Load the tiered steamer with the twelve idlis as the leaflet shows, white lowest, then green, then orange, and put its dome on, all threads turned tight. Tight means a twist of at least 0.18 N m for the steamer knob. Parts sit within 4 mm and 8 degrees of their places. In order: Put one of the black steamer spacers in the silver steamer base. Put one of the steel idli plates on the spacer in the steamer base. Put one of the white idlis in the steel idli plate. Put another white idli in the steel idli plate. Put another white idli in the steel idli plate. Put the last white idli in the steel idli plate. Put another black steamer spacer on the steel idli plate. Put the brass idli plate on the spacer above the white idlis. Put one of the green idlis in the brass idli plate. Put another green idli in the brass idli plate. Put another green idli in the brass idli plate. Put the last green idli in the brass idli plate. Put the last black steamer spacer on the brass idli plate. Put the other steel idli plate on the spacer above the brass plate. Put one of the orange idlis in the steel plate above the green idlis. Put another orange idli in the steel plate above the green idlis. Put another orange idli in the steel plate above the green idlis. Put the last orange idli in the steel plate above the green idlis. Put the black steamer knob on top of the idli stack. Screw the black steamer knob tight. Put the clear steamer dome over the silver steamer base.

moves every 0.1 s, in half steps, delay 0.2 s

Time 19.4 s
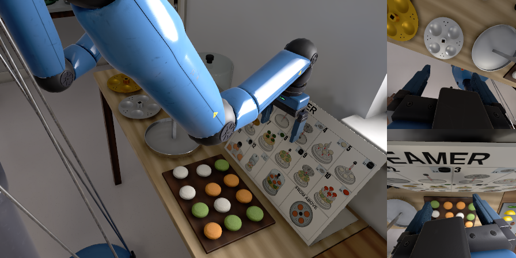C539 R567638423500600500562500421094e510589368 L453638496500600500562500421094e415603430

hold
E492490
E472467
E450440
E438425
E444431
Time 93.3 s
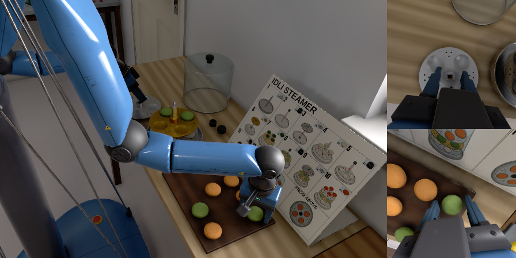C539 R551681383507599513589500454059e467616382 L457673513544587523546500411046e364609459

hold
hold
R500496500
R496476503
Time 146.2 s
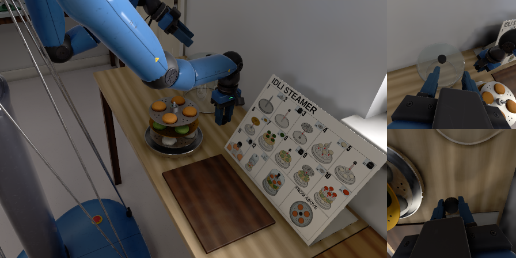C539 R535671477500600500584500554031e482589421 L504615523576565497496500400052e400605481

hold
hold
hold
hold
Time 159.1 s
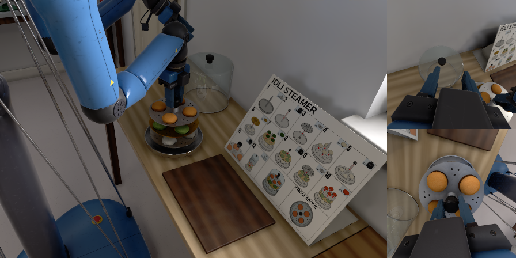C539 R491647466500600500421500438033e453601396 L504612523576565496496500400052e399602481

R500502500500608500500
R500502500500606500500
R500502500500572500500
R500502500500528500500
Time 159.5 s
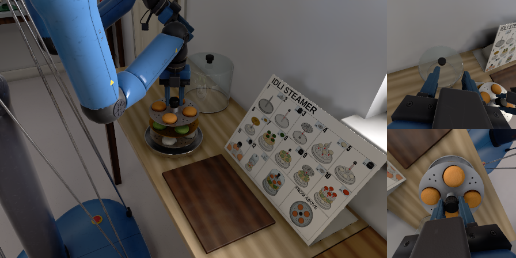C539 R491647466500600500400500506033e453601396 L504612523576565496496500400052e399602481

hold
hold
R500502500500500500510
hold
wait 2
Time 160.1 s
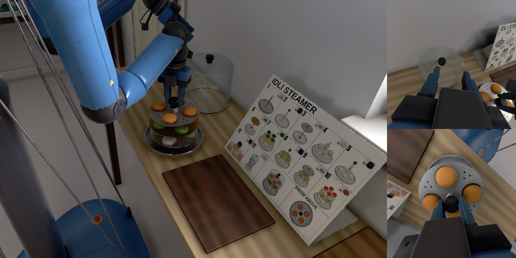C539 R491647466500600500404500529033e453601396 L504612523576565496496500400052e399602481

hold
hold
R500498500500482500500
R500498500500440500500
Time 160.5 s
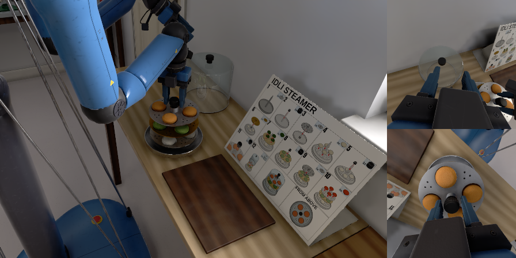C539 R491648466500600500404500528043e453601396 L504612523576565496496500400052e399602481

R500498500500406500500
R500500500500392500500
R500500500500390500500
R500500500500392500500
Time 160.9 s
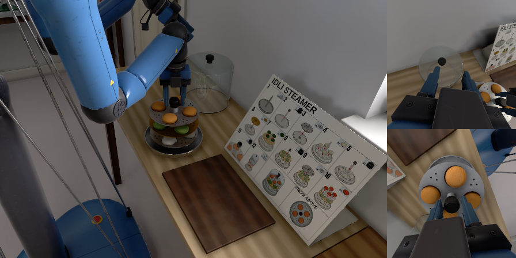C539 R491648466500600500405500468043e453601396 L504612523576565496496500400052e399602481

R500498500500392500500
R498498499500390500500
R498498499500390500500
R500500500500392500500
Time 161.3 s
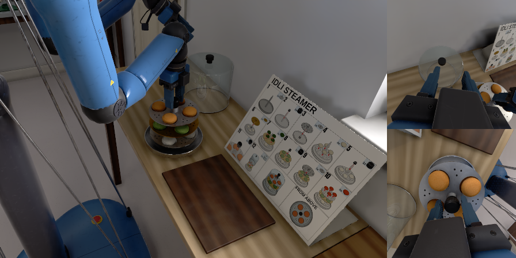C539 R491647466500600500460500409043e453601396 L504612523576565496496500400052e399602481

R500500500500392500500
R500500500500390500500
R500500500500390500500
R500500500500392500500
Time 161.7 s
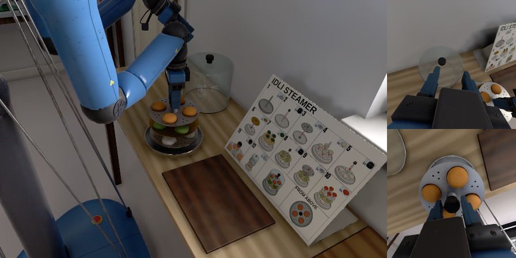C539 R491647466500600500530500405043e453601396 L504612523576565496496500400052e399602481

R500498500500392500500
R500498500500390500500
R500500500500392500500
R500500500500392500500
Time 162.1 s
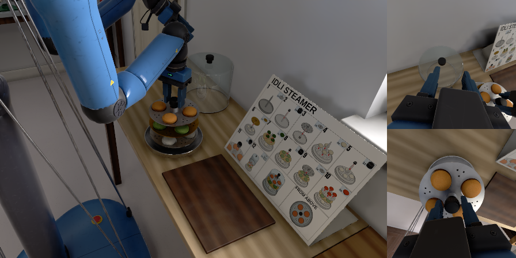C539 R491647466500600500595501468043e454600397 L504612523576565496496500400052e399602481

R500500500501390498500
R500500500501390498500
R498500499500392500500
R498498499500392500500
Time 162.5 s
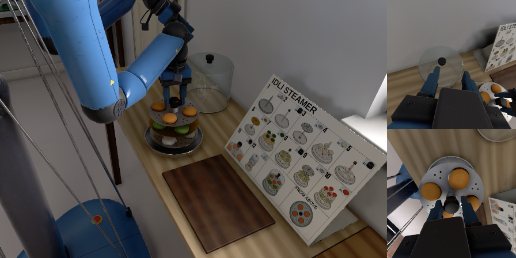C539 R491647466500600501592500539043e454600396 L504612523576565496496500400052e399602481

R500498500500392500500
R500500500500390500500
R500500500501390498500
R501500498501392498500
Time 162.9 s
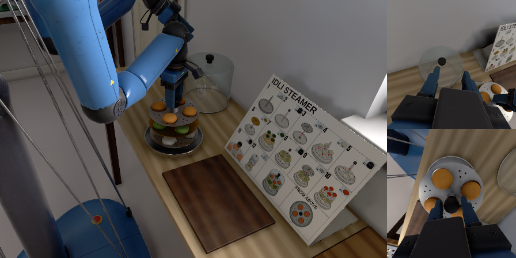C539 R491647466500600500534500594043e454600397 L504612523576565496496500400052e399602481

R501500498500392500500
R500500500500390500500
R500500500500408500478
R500500500500450500500
